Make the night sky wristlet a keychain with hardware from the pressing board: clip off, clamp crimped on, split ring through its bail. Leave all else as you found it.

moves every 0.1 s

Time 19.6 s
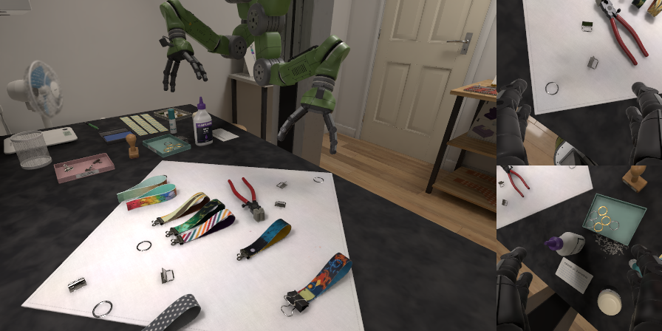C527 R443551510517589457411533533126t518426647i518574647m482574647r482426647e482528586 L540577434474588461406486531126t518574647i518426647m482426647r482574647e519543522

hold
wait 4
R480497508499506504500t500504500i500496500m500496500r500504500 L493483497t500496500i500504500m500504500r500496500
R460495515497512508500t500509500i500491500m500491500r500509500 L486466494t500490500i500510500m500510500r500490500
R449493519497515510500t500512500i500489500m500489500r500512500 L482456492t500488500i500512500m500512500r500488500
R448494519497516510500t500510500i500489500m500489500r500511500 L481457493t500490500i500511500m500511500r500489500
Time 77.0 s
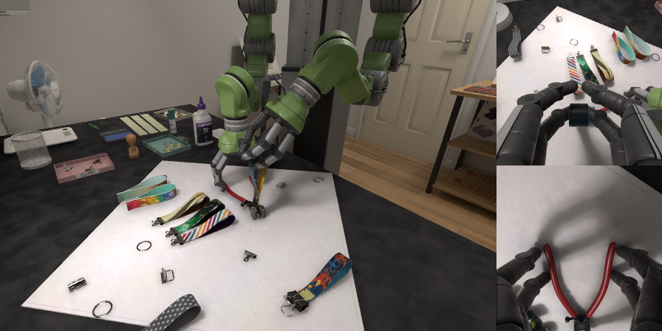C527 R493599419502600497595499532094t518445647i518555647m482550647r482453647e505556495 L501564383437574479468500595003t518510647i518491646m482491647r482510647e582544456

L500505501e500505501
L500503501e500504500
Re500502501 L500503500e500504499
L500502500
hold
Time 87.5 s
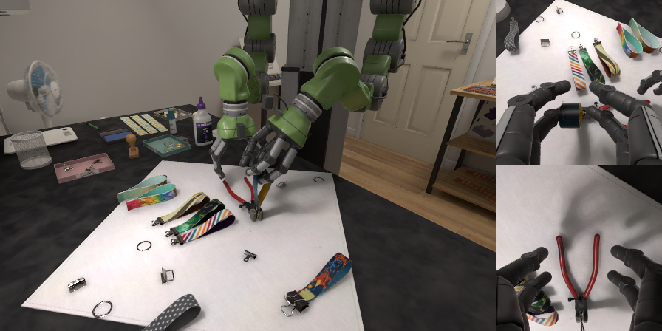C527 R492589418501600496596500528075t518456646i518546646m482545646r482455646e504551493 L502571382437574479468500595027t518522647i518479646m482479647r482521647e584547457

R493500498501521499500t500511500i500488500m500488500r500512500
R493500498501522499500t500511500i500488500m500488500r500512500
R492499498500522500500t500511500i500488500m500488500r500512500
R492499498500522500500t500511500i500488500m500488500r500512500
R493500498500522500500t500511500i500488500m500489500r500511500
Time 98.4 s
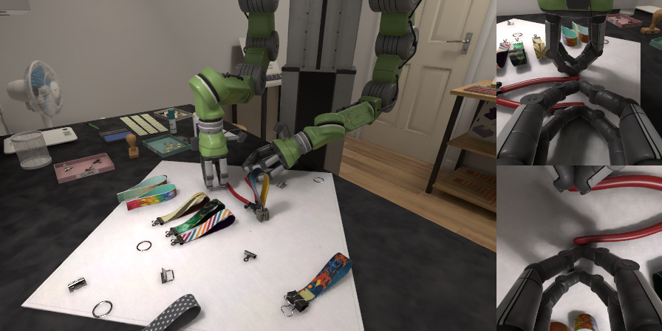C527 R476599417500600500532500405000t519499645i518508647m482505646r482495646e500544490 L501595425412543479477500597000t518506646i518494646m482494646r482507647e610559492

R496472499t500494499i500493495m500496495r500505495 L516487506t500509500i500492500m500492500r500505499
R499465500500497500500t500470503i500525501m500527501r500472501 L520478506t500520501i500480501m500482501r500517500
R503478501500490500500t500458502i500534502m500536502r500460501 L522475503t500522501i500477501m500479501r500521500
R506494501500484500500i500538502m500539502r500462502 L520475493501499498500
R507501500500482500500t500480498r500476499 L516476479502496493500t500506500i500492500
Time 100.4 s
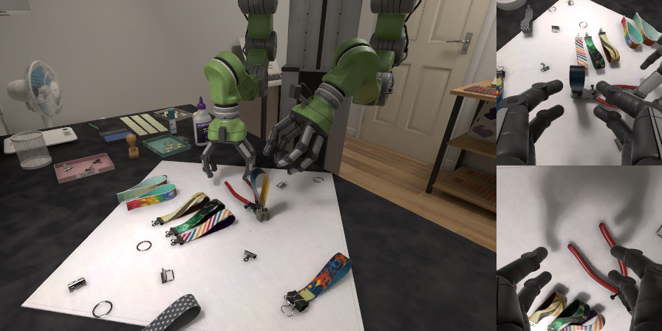C527 R487590417501600498599498485078t518453647i518547647m482547647r482453647e503546492 L517567388439575472458500591041t518528647i518472647m482472647r482528646e592547468

R507500501500482501500
R507500501499482501500
R507500501499483500500
R507501501500483500500
R507500501500482500500
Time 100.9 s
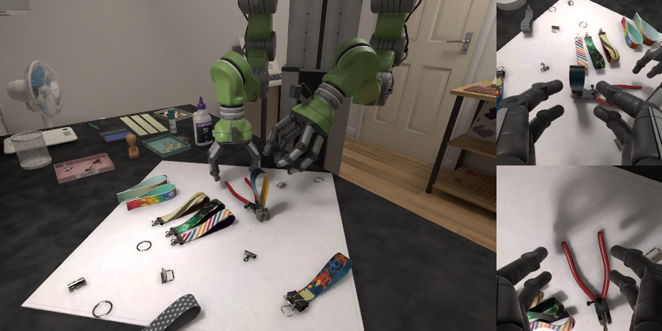C527 R491591417501600497599499516078t518453647i518547647m482547647r482453647e504548492 L517567388439574472458500591041t518528647i518472647m482472647r482528646e592547468

R508500501499482500500
R508500501499482500500
R506501502500485500500
hold
hold
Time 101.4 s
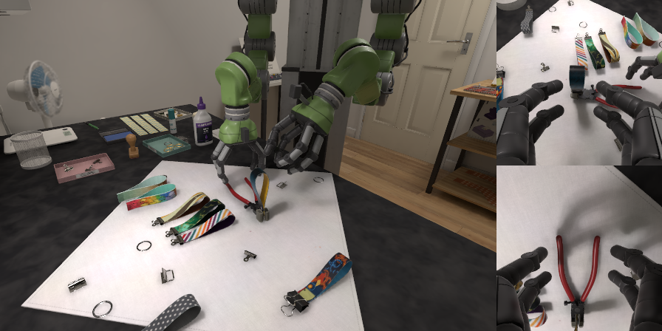C527 R494591417502600497591499541078t518453647i518547647m482547647r482453647e505549492 L517567388439574472458500591041t518528647i518472647m482472647r482528646e592547468

hold
hold
L492501497
L484503492500501500500
L480504489500502500500
L480505489500502500500
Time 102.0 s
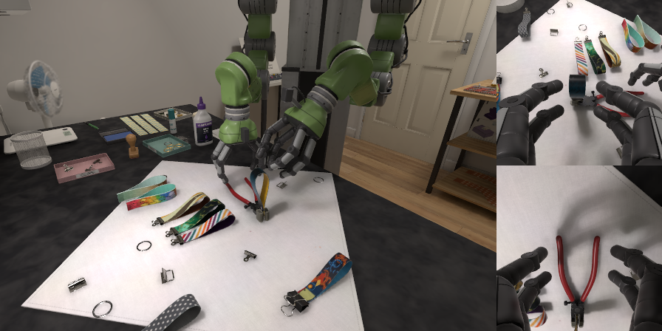C527 R494591417502600497591499541078t518453647i518547647m482547647r482453647e505549492 L511569386439575473460500592041t518528647i518472647m482472647r482528646e589546464

L480504490500502501500
R501501501 L482503492t500497500i500504499m500503500r500497500
R500509499499502500500 L489501495t500495500i500506499m500505500r500495500
R500518498499503501500 L496500498t500495500
R500519498500503500500 Lt500495500i500505500m500505500r500495500
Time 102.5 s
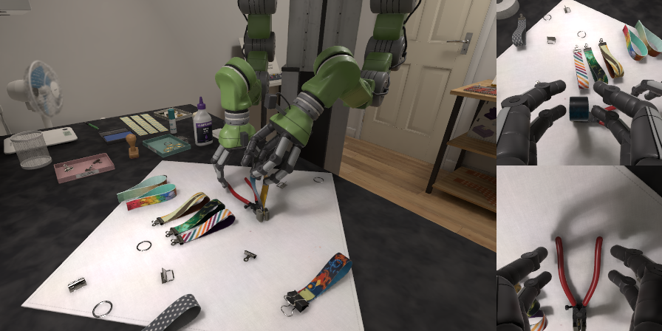C527 R493595417502600497592500539078t518453647i518547647m482547647r482453647e505551493 L504570382438574475461499592032t518524647i518476646m482476647r482524646e585545459

R501513499 Lt500495500i500504500m500505500r500495500
Lt500495500i500504500m500505500r500495500
R500501501 Lt500495500i500505500m500505500r500495500
Lt500495500m500505500r500495500
Lt500495500i500504500m500505500r500495500
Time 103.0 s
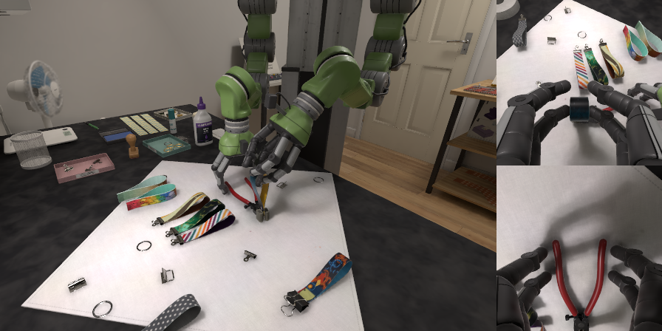C527 R493599416502600497592499538078t518453647i518547647m482547647r482453647e505552493 L504570381438574475461499592018t518516647i518482646m482482647r482517646e585545459

Lt500495500i500505500m500505500r500495500
Lt500495500m500505500r500495500
Li500505500m500505500r500495500
Li500505500
L501494501t500497499i500503499m500504499r500497499
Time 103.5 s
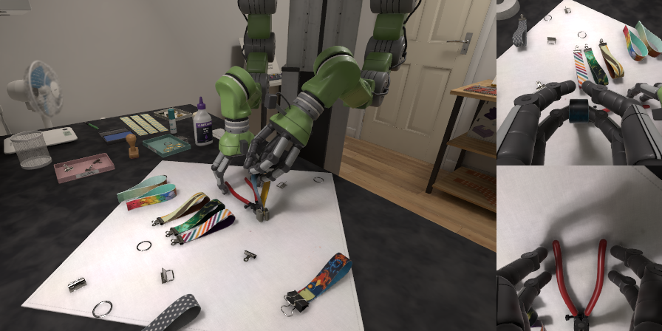C527 R493599416502600497592499538078t518453647i518547647m482547647r482453647e505552493 L504570381438574475461499592005t518510647i518488646m482489647r482511647e585545459

Rt500503500i500497500m500497500r500502500 L501487501t500499500i500501500m500501500r500499500
Rt500509500i500492500m500492500r500508500 L500481501i500501500
Rt500512500i500488500m500488500r500512500 L500478501t500501500
Rt500512500i500488500m500488500r500512500 L500476501
Rt500502500i500499500m500493500r500507500 L501474501
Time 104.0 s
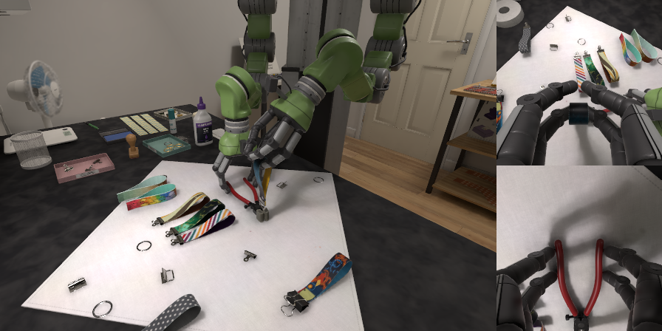C527 R493599416502600497592499538057t518464647i518537647m482538647r482463647e505552493 L504561382438574474461499592003t518509646i518490646m482490647r482510647e584542457

Ri500500499m500499500r500500499 L501473500
Ri500502500 L501472500
Rt500504499i500494499m500496499r500504499 L502472500
Ri500494500 L505475500
Rt500501500i500500501m500499500r500500501 L505484500
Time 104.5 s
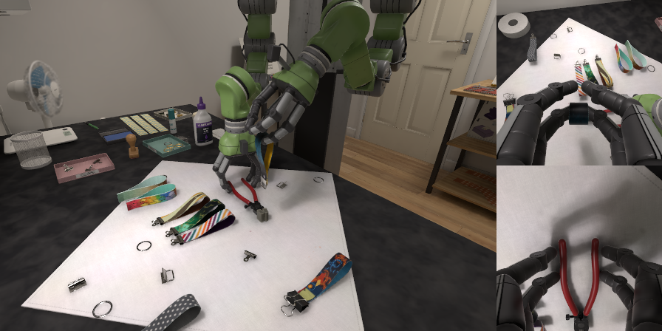C527 R493599416502600497592499538052t518466646i518534646m482534646r482466646e505552493 L505548381438574474461499592003t518510646i518491646m482490647r482510647e582536455

Rt500503501i500497501r500499501 L503494500500499499500
Rt500502500i500497500m500496500r500504500
L500500501500500500500
Rt500502499i500496499m500495499r500505499
Rt500502500 L501499501
